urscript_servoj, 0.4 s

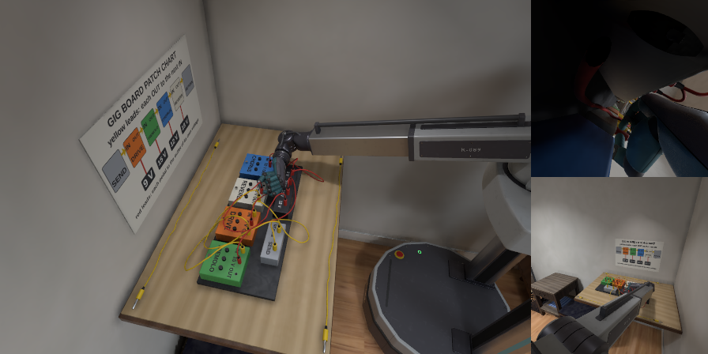R joints 4 71 302 -104 88 -13, 825 161 79, 62 74 -25, -78 63 -7, 0, tips 16 37 104, 19 57 103, 7 33 77, -8 29 68, -17 31 59. Torso joints 695. Base. Camera 548 820 902, 25 -64 -72, -94 -35 -1
servoj([0.0741, 1.2406, 0.302, -1.8125, 1.5321, -0.2333])
rq_move(255)
set_thumb([0.016, 0.037, 0.104])
set_index([0.019, 0.057, 0.103])
set_middle([0.007, 0.033, 0.077])
set_ring([-0.008, 0.029, 0.068])
set_little([-0.017, 0.031, 0.059])
set_torso([0.695])
set_base([0.000, 0.000, 0.0000])

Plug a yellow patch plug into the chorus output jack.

servoj([0.0741, 1.2396, 0.303, -1.8122, 1.5330, -0.2347])
rq_move(231)
set_thumb([0.018, 0.028, 0.104])
set_index([0.018, 0.067, 0.106])
set_middle([0.007, 0.036, 0.086])
set_ring([-0.009, 0.032, 0.078])
set_little([-0.018, 0.032, 0.069])
set_base([0.000, 0.000, -0.0001])
